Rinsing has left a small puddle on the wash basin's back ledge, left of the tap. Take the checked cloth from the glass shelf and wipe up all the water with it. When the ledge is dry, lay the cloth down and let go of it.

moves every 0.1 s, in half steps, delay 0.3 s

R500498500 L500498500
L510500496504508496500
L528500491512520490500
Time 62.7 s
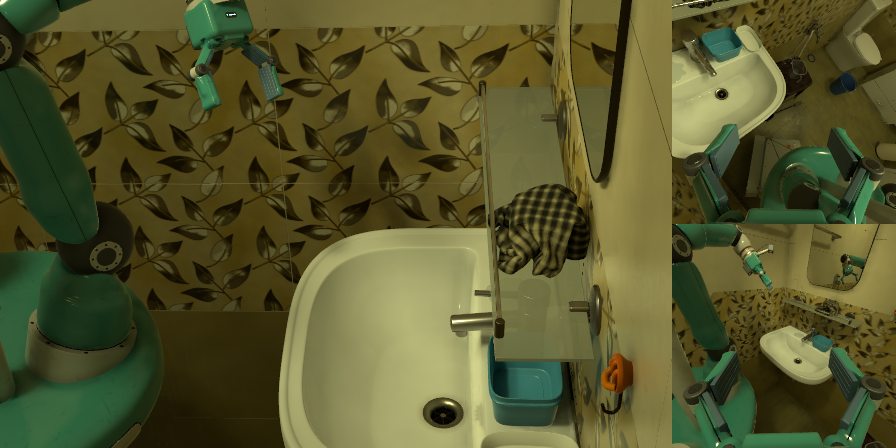C538 R386686466572507569569488428096e302664482 L461687557528573438434468432096e383661559

L540502487516528486500
L544502485518530484500
L544502483518530484500
L544500483518530484500
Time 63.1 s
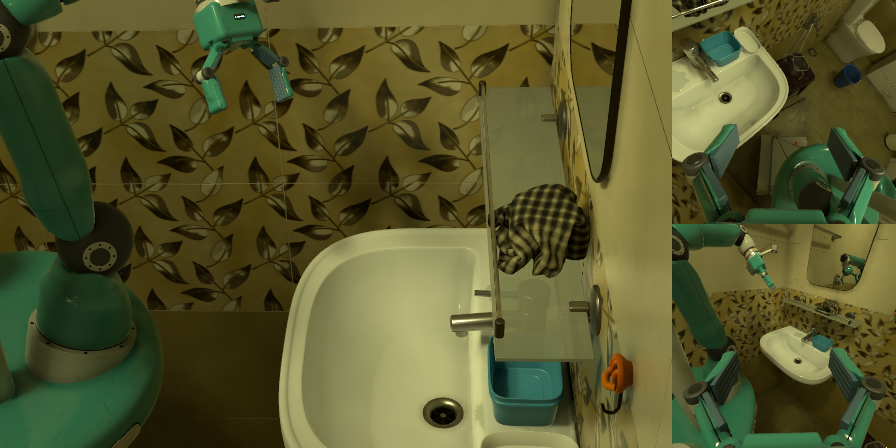C538 R386686466572507569569488429096e303664482 L466688555524576440424477439096e384661572

L542502485518530484500
L542502485518530484500
L542502483516528484500
L542502485516528484500
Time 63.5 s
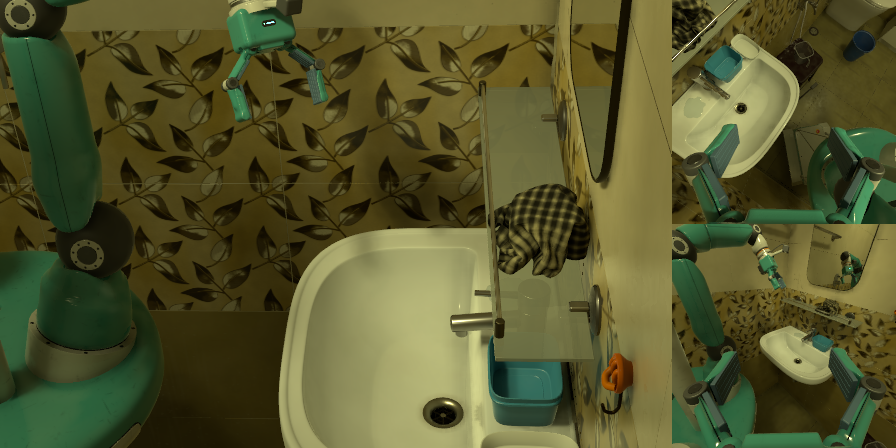C538 R386686466572507569569488428096e303664482 L475689552520582446410493456096e395662582

L542502485518530484500
L542502485518530484500
L544502485516530484500
L544502485516530484500
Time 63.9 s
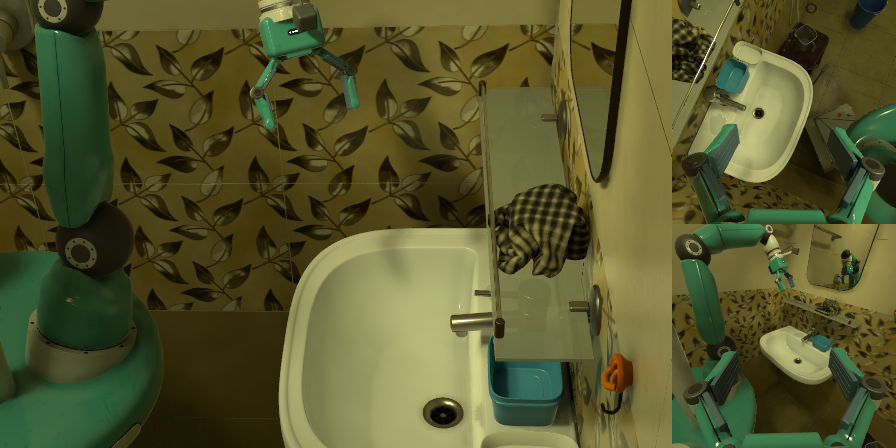C538 R386686466572507569569488428096e302664482 L484690548519586453403509478096e406662584

L542502485518530484500
L542502485518530484500
L542502485518530484500
L544502485518528484500
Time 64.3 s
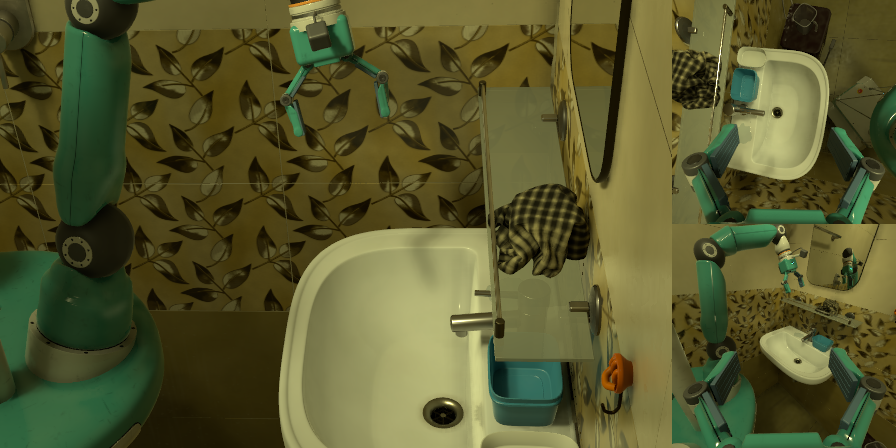C538 R386686466573507569569488428096e302664482 L494691545519590461402521502096e417663582

L544500485516528484500
L542500485516530484500
L542502485518530484500
L544502485518530484500
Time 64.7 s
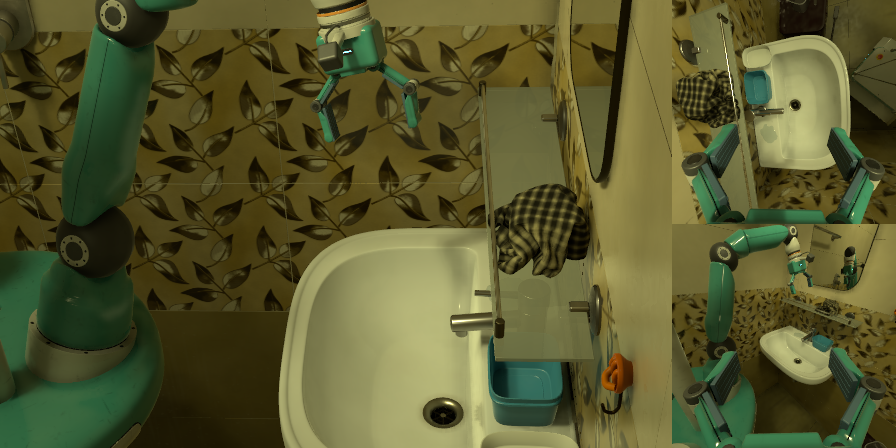C538 R386686466573507569569488428096e302664482 L504691541521593469408530527096e427664578

L544502485518530484500
L544500485518530484500
L542500485516530484500
L542500485516530484500
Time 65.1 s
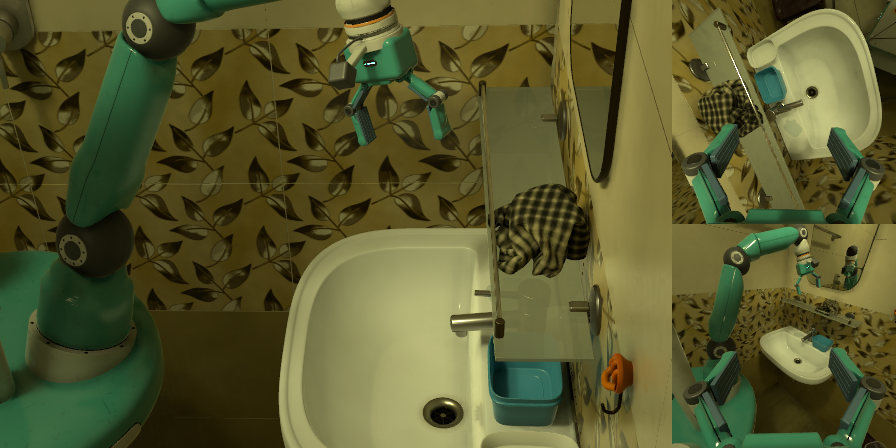C538 R386686466573507569569488428096e302664482 L513692538525594476421534551096e436667572

L544502485518528482500
L544502485518528482500
L544500485518530484500
L544500485518530484500
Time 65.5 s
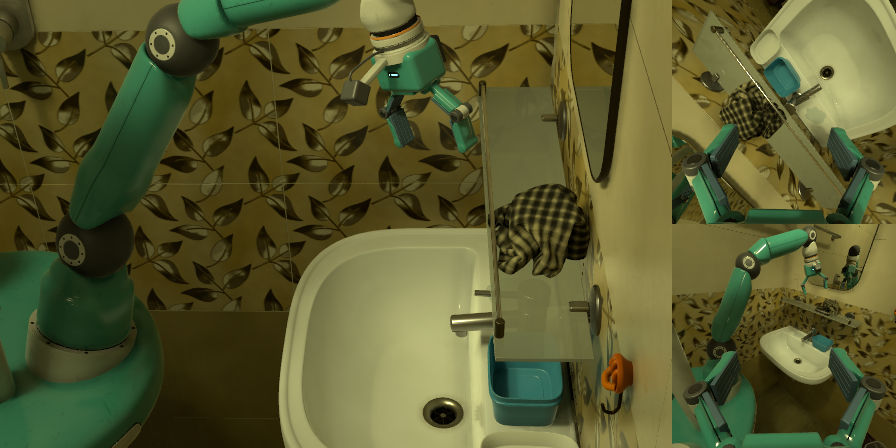C538 R386686466573507569569488428096e302664482 L522693535531593482439534571096e443670566

L544502483518530484500
L544500485518530484500
L544500485516530484500
L544500485516528484500
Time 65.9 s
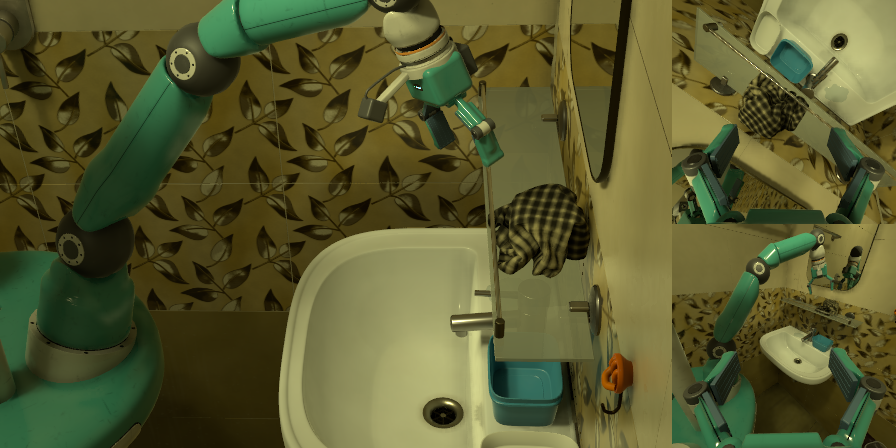C538 R386686466573507569569488428096e302664482 L532694531538591487461529587096e450674560

L532500489514520488500
L514498494506510494500
hold
hold
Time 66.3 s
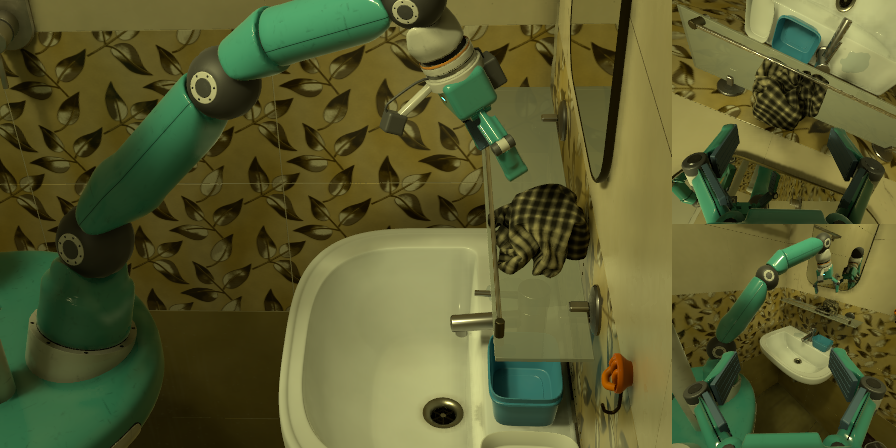C538 R386686466573507569569488428096e302664482 L541694528545589490482521596096e456679554

hold
hold
hold
L500496500
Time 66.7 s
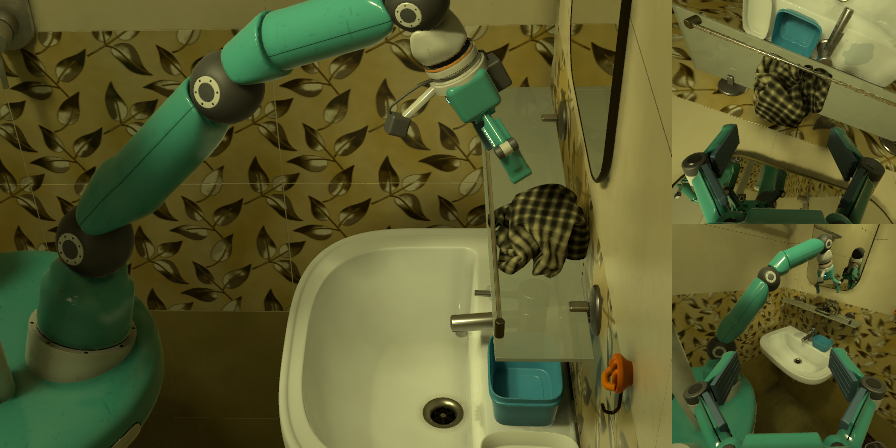C538 R386686466572507569569488428096e302664482 L541694528546588489483521596096e456679554

hold
hold
L502500500502502500500
L508520500506512500500
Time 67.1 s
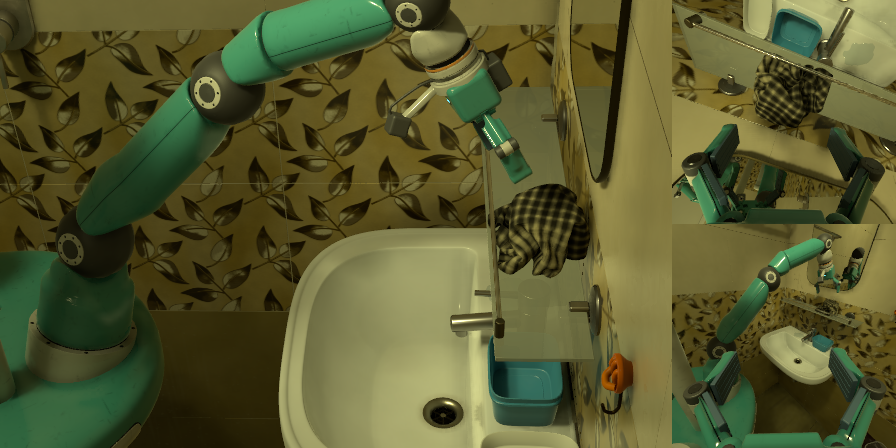C538 R386686466572507569569488428096e303664482 L541694528546588489483521596096e456679554

L518542498512522502500
L524552498516528502500
L524552496516528502500
L520546496512524502500
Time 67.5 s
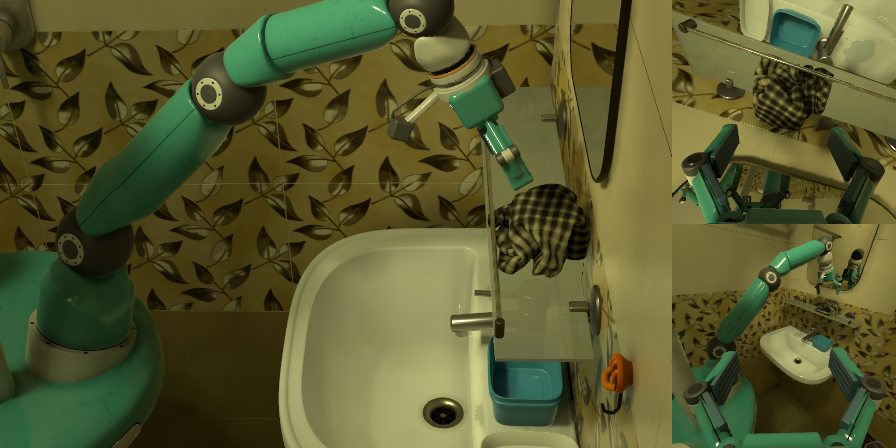C538 R386686466572507569569488428096e303664482 L543699527544589489491516598096e457680554

L516538498508518500500
L516536498506510500500
L516536498
L518538496
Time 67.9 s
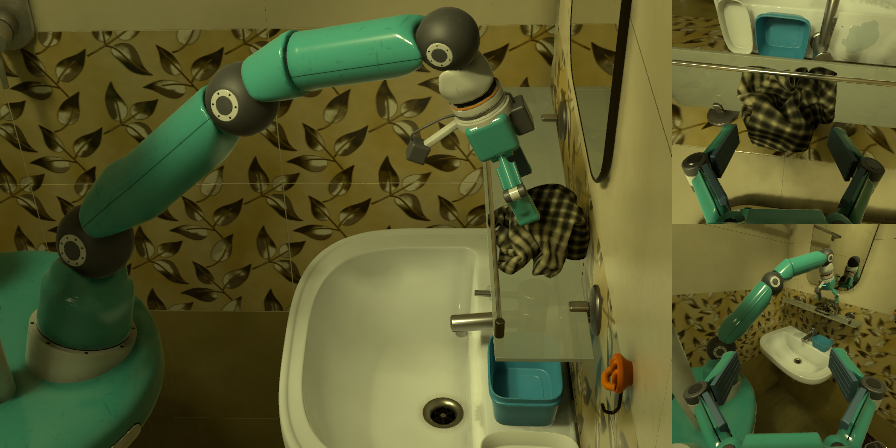C538 R386686466572507569569488428096e302664482 L548709526541591490509507599096e461683554

L516534496
L510520498
hold
hold
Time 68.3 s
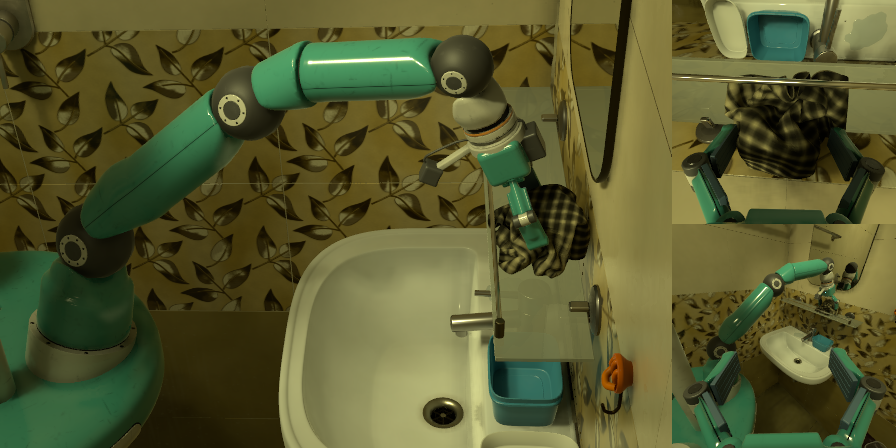C538 R386686466572507569569488428096e302664482 L551718526541591491510505599096e463685554

L498496502500500500490
L498496502500500500490
L500496500500500500490
L500498500500500500490
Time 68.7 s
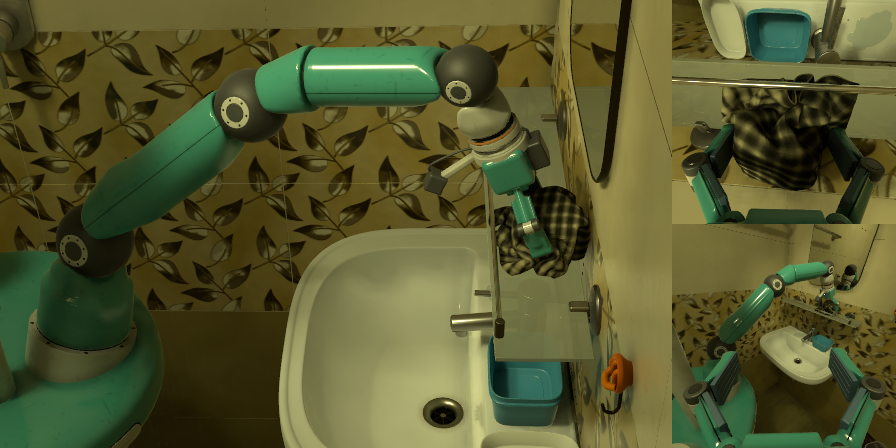C538 R386686466572507569569488428096e302664482 L552719526541591491510505599096e463686554

L500498500500500500490
L500496502500500500490
L498496502500500500490
L498498500500500500490
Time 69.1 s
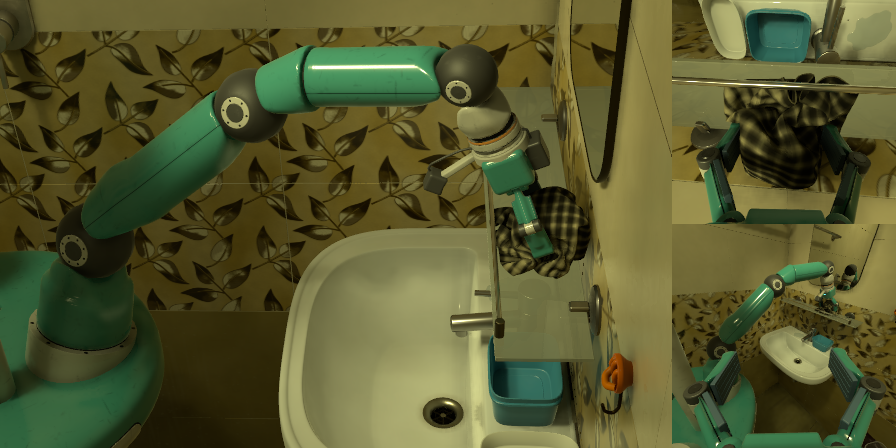C538 R386686466572507569569488428096e303664482 L552719526541591491510505599079e463686553

L500498500498500500490
L500498500500500500490
L500498502500500500490
L500498500500500500490
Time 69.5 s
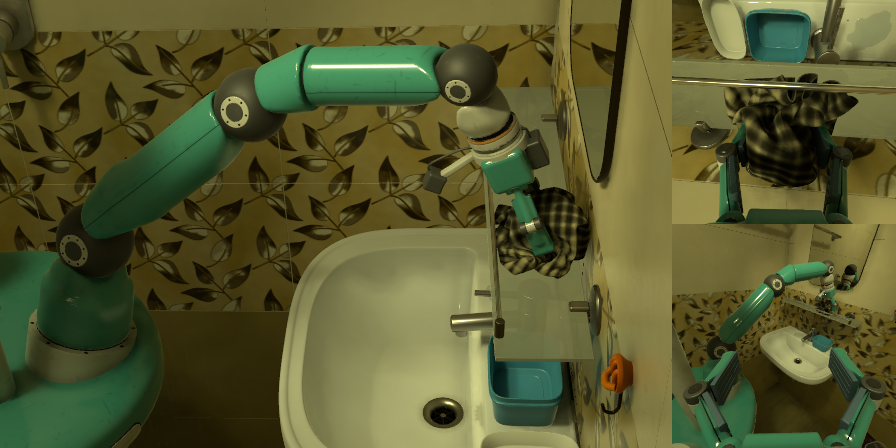C538 R386686466572507569569488428096e302664482 L552719526541591490510506599059e463686554

L500498502500500500490
L498498500500500500490
L498496500500500500490
L500496500500500498490
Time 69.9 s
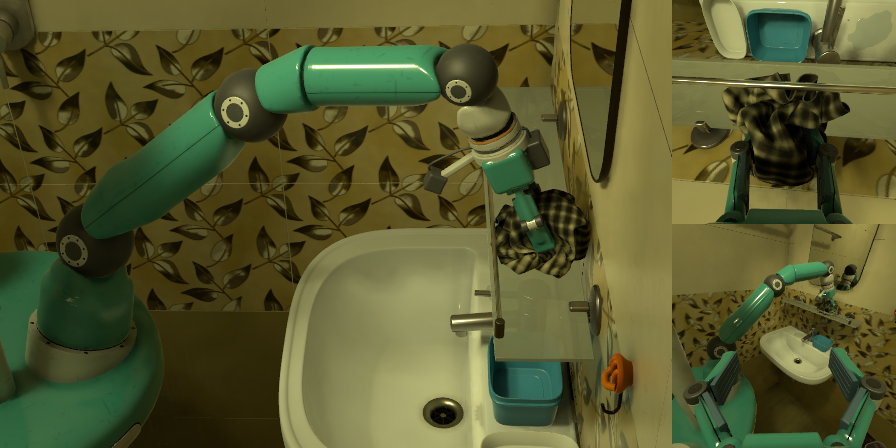C538 R386686466572507569569488428096e302664482 L552719526541591491510506599039e463686554

L500498502500500500490
L500498502500500500490
L500498500500500500491
L500498500500500500493
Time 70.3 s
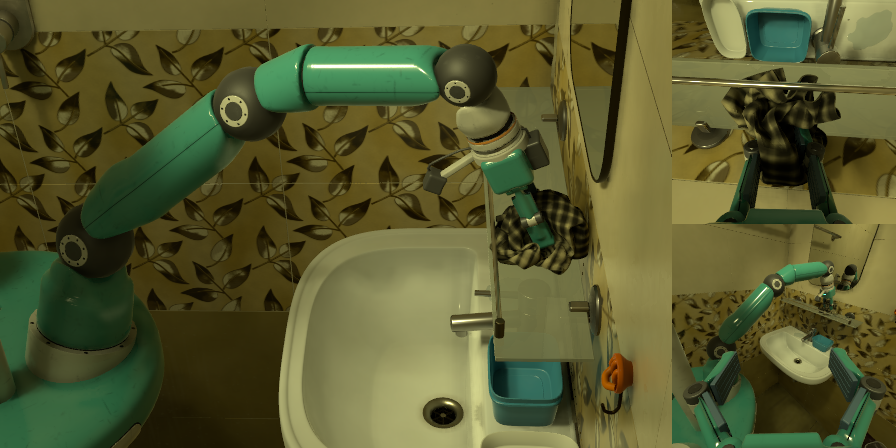C538 R386686466572507569569488428096e302664482 L552718526541591491510506599019e463685554

L498498500500500500495
hold
hold
hold
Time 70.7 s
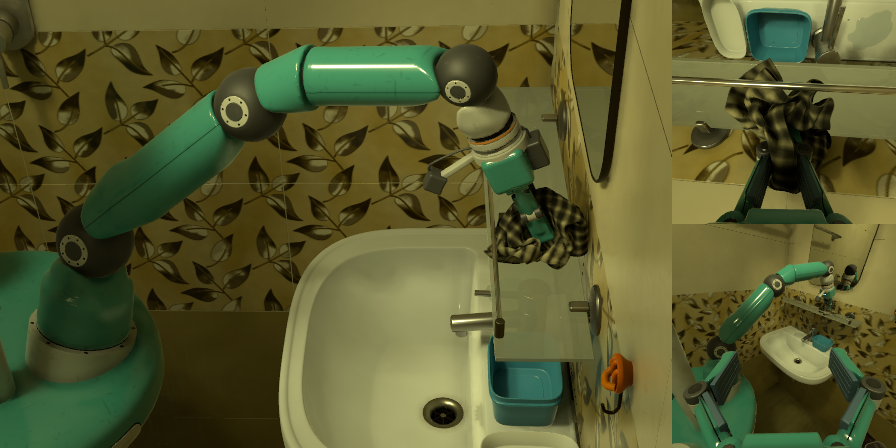C538 R386686466572507569569488428096e302664482 L552719526541591491510506599003e463686554

hold
hold
hold
hold
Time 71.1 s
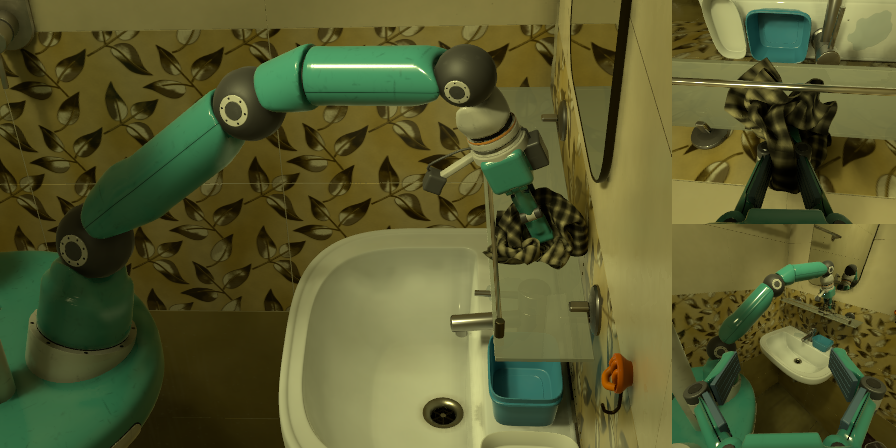C538 R386686466572507569569488428096e302664482 L552719526541591491510506599003e462685554

hold
hold
hold
hold
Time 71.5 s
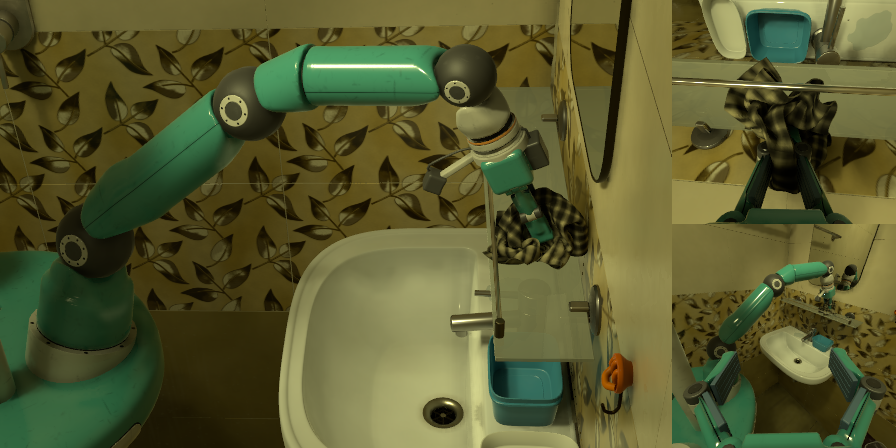C538 R386686466572507569569488428096e302664482 L552719526541591491510506599003e462685554

hold
hold
hold
hold
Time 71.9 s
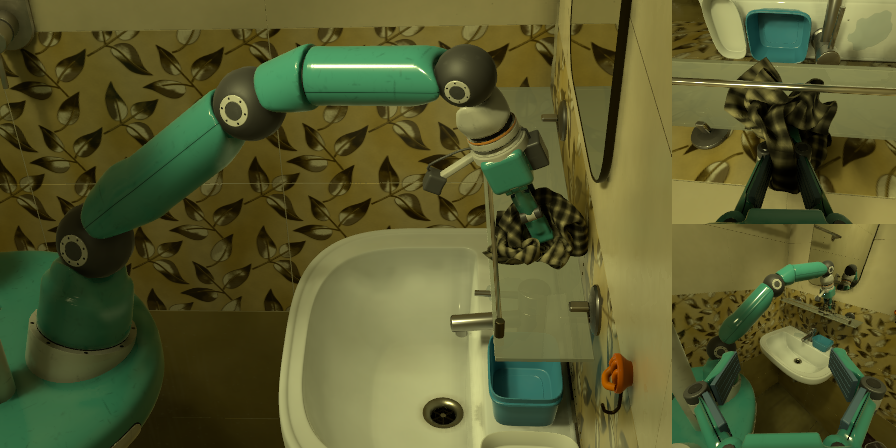C538 R386686466572507569569488428096e302664482 L552719526541591491510506599003e462685554

hold
hold
hold
hold
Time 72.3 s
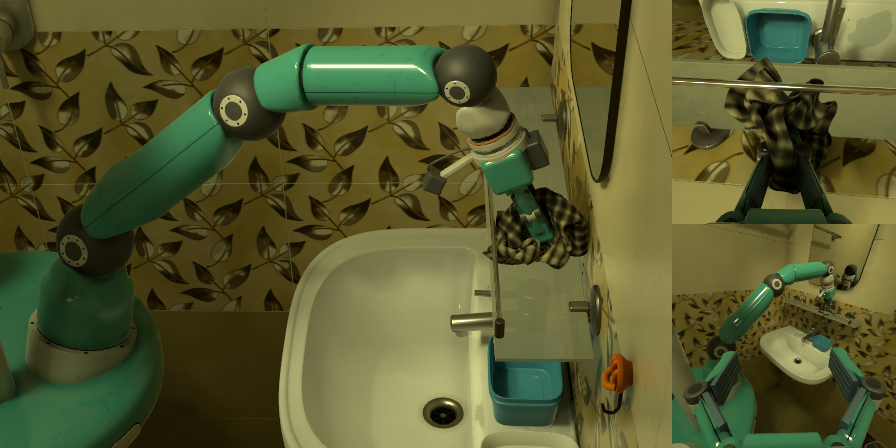C538 R386686466572507569569488428096e302664482 L552719526541591491510506599003e462685554

hold
hold
hold
hold
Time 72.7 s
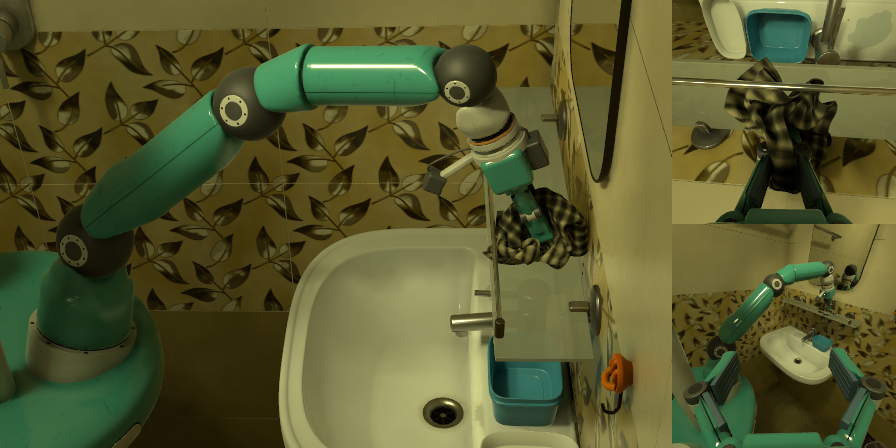C538 R386686466572507569569488428096e302664482 L552719526541591491510506599003e462685554

hold
hold
hold
hold
